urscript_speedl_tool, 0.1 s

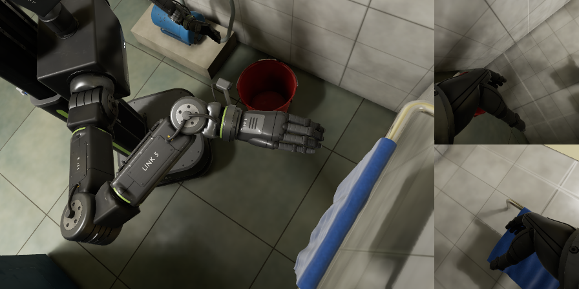R 49 551 195, 71 70 -9, 67 -70 -25, 71, tips 13 -3 105, 18 81 105, 3 81 105, -10 82 102, -24 83 89. L -246 1048 806, 21 -3 -98, -96 -20 -20, 81, tips 13 10 103, 18 -89 104, 3 -89 105, -11 -90 102, -24 -88 86. Camera 1591, -18 93 31, 98 19 0

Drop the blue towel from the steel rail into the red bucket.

speedl(in_tool([-0.070, 0.174, -0.157, -0.04, -0.37, -0.12]), a=5) # right
rq_move(29) # right
set_thumb([0.000, 0.000, 0.000]) # right
set_index([0.000, 0.000, 0.000]) # right
set_middle([0.000, 0.000, 0.000]) # right
set_ring([0.000, 0.000, 0.000]) # right
set_little([0.000, 0.000, 0.000]) # right
speedl(in_tool([-0.007, 0.036, -0.025, 0.00, 0.00, 0.00]), a=5) # left
rq_move(0) # left
set_thumb([0.000, 0.000, 0.000]) # left
set_index([0.000, 0.000, 0.000]) # left
set_middle([0.000, 0.000, 0.000]) # left
set_ring([0.000, 0.000, 0.000]) # left
set_little([0.000, 0.000, 0.000]) # left
